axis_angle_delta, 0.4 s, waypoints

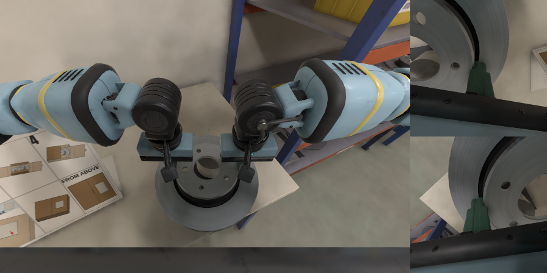R 388 -95 154, -1 -5 -100, 1 100 -5, 0. L 388 87 155, -1 5 -100, -1 100 5, 0. Base. Head 0 50. Camera 180 0 537, 64 0 -77, 0 -100 0

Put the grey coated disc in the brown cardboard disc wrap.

right position: -0.2 1.6 1.3; rotation: 0.96 -0.26 0.12 3.1
left position: -0.2 -1.5 1.3; rotation: -0.98 -0.20 -0.04 3.2; gripper: 0.0
base: -0.2 0.4 0.2
